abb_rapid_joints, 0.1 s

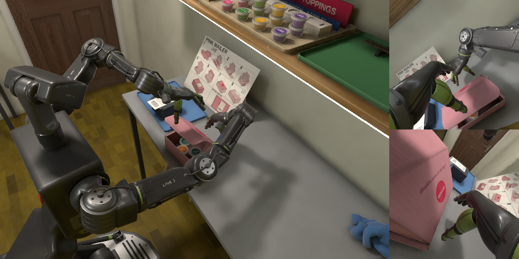R joints 78 7 -56 34 96 -83 -67, 612 -29 893, -5 9 -99, 2 100 9, 95, tips 15 -8 124, 21 102 125, 4 102 125, -13 103 122, -27 100 105. L joints 113 26 -93 112 64 -74 86, 492 -6 1052, 18 -15 -97, -97 14 -20, 96, tips 15 12 123, 21 -104 125, 4 -106 125, -13 -107 122, -28 -104 102. Torso joints 346. Base. Camera -25 -697 1775, 45 58 -68, 79 -62 0
T_ROB_R: MoveAbsJ [78.5,7.1,-56.3,34.2,96.5,-82.7,-66.5], vmax, fine, tool0;
T_ROB_R: g_MoveTo 95.3;
T_ROB_R: Set_thumb [14.6,-8.2,124.2];
T_ROB_R: Set_index [20.9,102.3,125.4];
T_ROB_R: Set_middle [3.5,101.9,125.0];
T_ROB_R: Set_ring [-12.6,102.7,121.8];
T_ROB_R: Set_little [-27.2,100.1,104.6];
T_ROB_L: MoveAbsJ [113.2,26.2,-93.3,112.0,64.5,-73.8,86.3], vmax, fine, tool0;
T_ROB_L: g_MoveTo 96.0;
T_ROB_L: Set_thumb [14.6,11.7,123.1];
T_ROB_L: Set_index [21.4,-104.4,124.7];
T_ROB_L: Set_middle [3.9,-105.8,125.4];
T_ROB_L: Set_ring [-12.6,-106.5,122.0];
T_ROB_L: Set_little [-28.2,-104.2,102.2];
Set_torso [346.5];
Set_base [0.0,0.0,0.0];

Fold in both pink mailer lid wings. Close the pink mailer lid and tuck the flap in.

T_ROB_R: MoveAbsJ [76.0,5.6,-56.7,31.9,96.0,-80.6,-70.0], vmax, fine, tool0;
T_ROB_R: g_MoveTo 95.6;
T_ROB_R: Set_thumb [14.7,-8.9,123.5];
T_ROB_R: Set_index [20.8,101.5,125.4];
T_ROB_R: Set_middle [3.6,102.1,125.0];
T_ROB_R: Set_ring [-12.5,102.8,121.7];
T_ROB_R: Set_little [-27.3,100.7,104.5];
T_ROB_L: MoveAbsJ [118.9,22.3,-94.7,113.7,71.6,-85.4,91.9], vmax, fine, tool0;
T_ROB_L: g_MoveTo 95.9;
T_ROB_L: Set_thumb [14.7,12.3,123.4];
T_ROB_L: Set_index [21.4,-106.0,124.8];
T_ROB_L: Set_middle [3.9,-105.9,125.4];
T_ROB_L: Set_little [-28.3,-104.9,102.6];
Set_base [0.0,0.1,0.0];
